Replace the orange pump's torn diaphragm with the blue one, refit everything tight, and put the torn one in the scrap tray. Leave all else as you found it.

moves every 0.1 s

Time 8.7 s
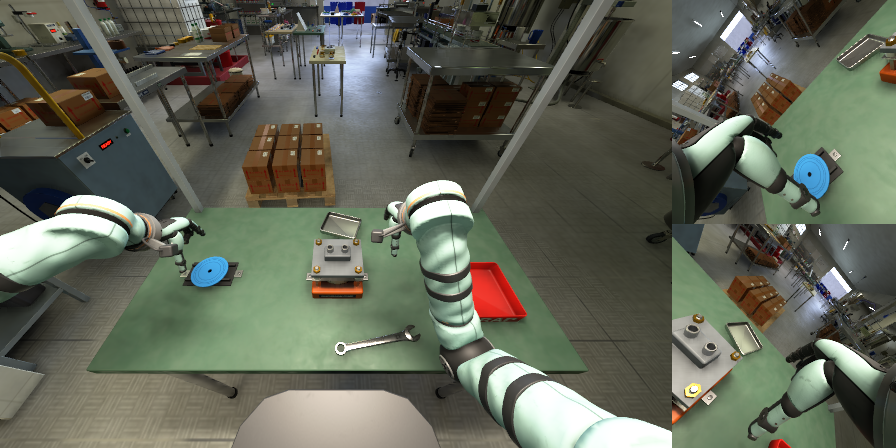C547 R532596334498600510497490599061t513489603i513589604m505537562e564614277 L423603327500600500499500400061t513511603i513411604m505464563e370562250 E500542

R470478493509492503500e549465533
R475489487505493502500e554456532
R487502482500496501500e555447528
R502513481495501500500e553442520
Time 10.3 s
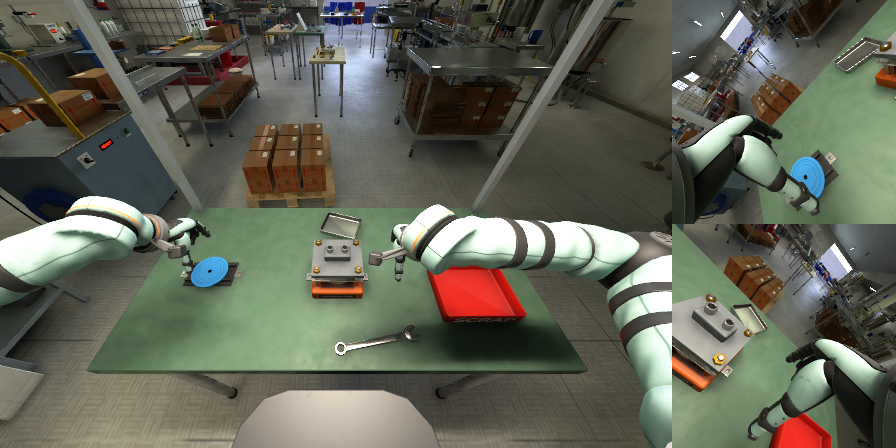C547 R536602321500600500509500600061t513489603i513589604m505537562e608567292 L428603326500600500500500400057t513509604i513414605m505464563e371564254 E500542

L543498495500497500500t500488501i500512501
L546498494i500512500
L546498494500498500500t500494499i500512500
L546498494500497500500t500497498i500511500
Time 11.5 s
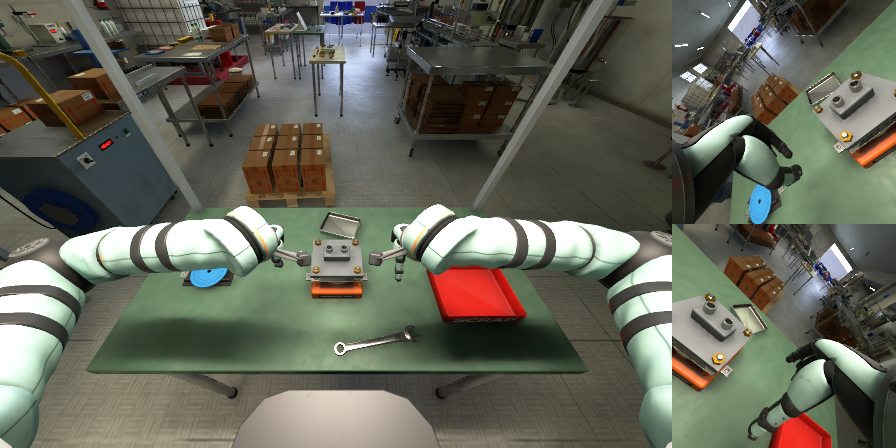C547 R535602321500600500509500600061t513489603i513589604m505537562e607567291 L473602321500600500509500400004t514475603i514452603m505463561e401572294 E500542

Lt499504501i499490502m500500501
hold
hold
hold
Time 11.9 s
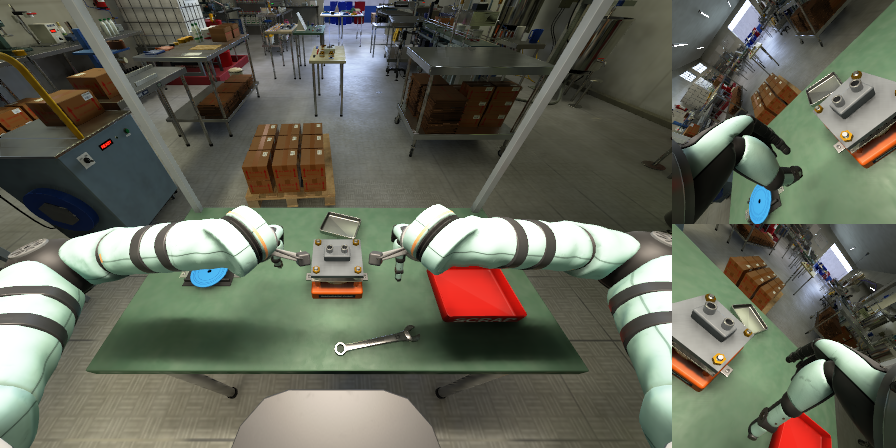C547 R535602321500600500509500600061t513489603i513589604m505537562e608567291 L473602321500600500509500400012t513478604i513443605m505463562e401572294 E500542

hold
hold
L499499499
hold
hold
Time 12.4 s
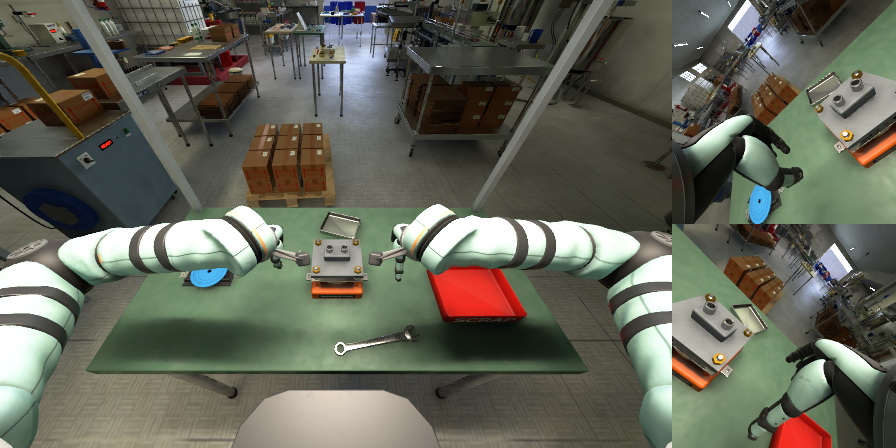C547 R535602321500600500509500600061t513489603i513589604m505537562e608567291 L472602321500600500509500400013t512479604i513443605m505463562e401572294 E500542

hold
R497500499500491500500t500505501i500495501 L503500499500510500500
R494502499500481500500t500511501i500490501 L506501499500520500500
R491504499500472500500t500512501i500487501 L508503499500528500500
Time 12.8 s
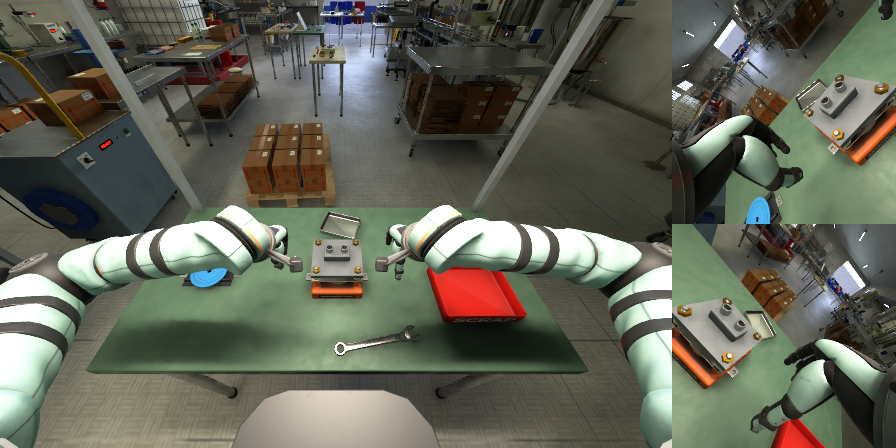C547 R533603321500600499489501599049t513497605i513581605m505537562e609570289 L474603321500600500488500401013t512479604i513443605m505463562e400576291 E500542

R489505499500466500500t500513500i500487500 L510505499500534500500
R488505499500463500500t500512500i500487500 L511506499500538500500e494522482
R488506499500462501500t500512500i500488500 L511505500501539500500e496518486
R488506500500462501500t500513500i500488500 L511505500501538499500e499512491
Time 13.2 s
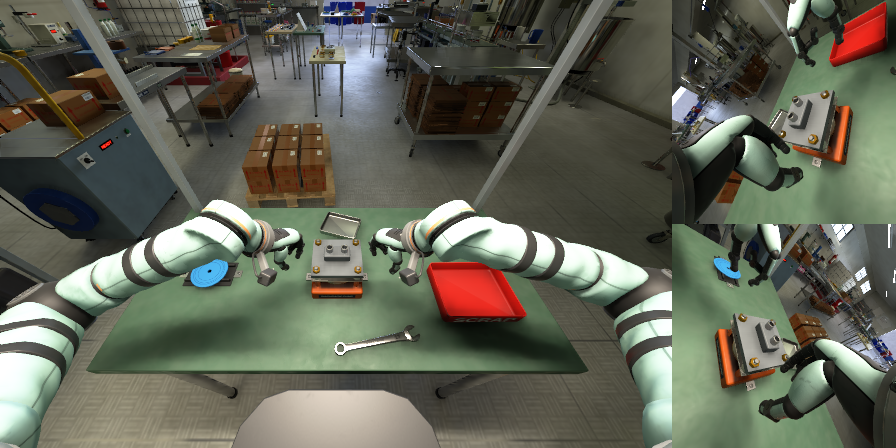C547 R528606321500600499437501578027t513511605i513565605m505537562e613576283 L479606321499600500436500423013t512479604i513443605m505463562e397585284 E500542

R488505500500462501500t500511500i500493500 L511505500500538499500e502509496
R489505500500463501500t500508500i500495500 L511505500500538500500e506506501
R490505499500465500500t500502500i500497500 L510505500501536500500e509504505
R491504499501472500500t500502499i500497499 L508503499501528499500e509503506
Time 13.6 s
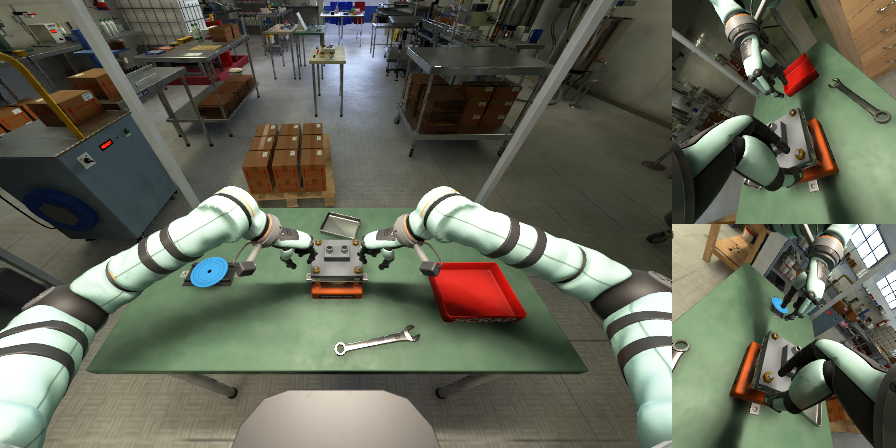C547 R523609321500600499406500534015t513520605i513559605m505537562e611579284 L484609322500600500405500468013t512479604i513443605m505463562e399588284 E500542

R494502499501481500500t501513496i501486496m500500498 L506502499500519500500
R497500498500490500500t500503499i500497499m501500500 L503500499500510500500
R499499498500496500500t501510498i501491498m500500499
Rt499494502i499507502m500500501
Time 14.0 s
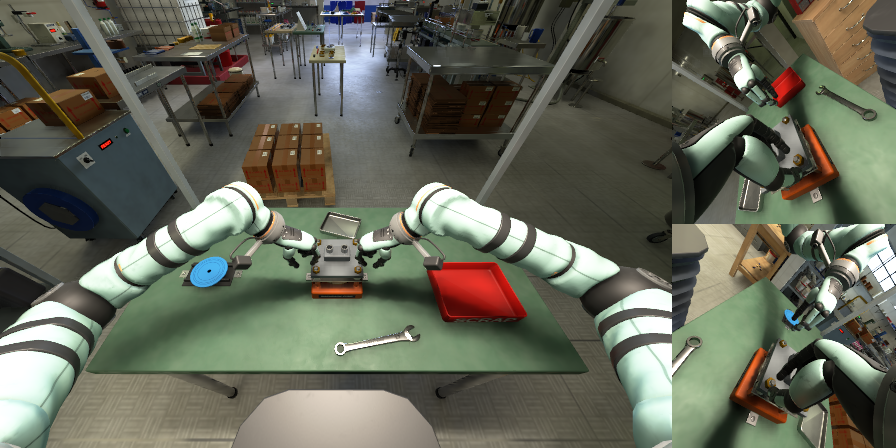C547 R522609321500600500402500521003t514528603i514550603m505536561e609580285 L485609321500600500402500480013t512479604i513443605m505463562e401588286 E500542

Ri499506502
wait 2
L500499499
hold
R499498499
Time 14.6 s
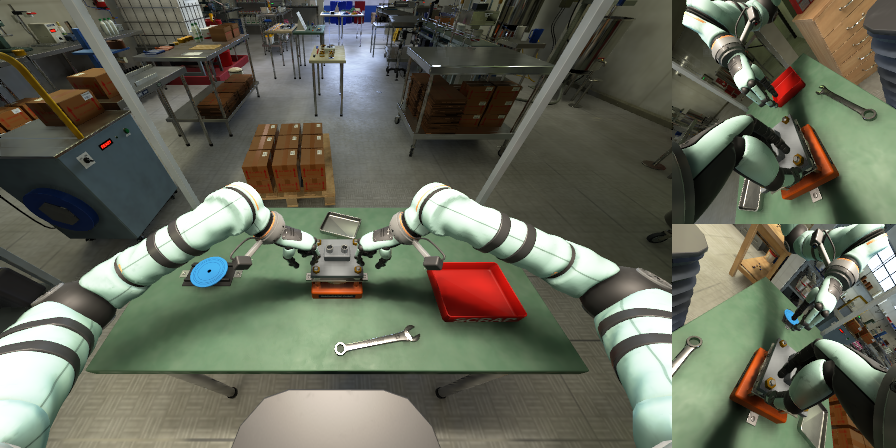C547 R522609321500600500402500521013t512521605i513557605m505537562e609580285 L485609321500600500402500480013t512479604i513443605m505463562e401588286 E500542

hold
hold
hold
R494507503500495500500t500499500i500501500 L505507503500507500500t500501500i500499500
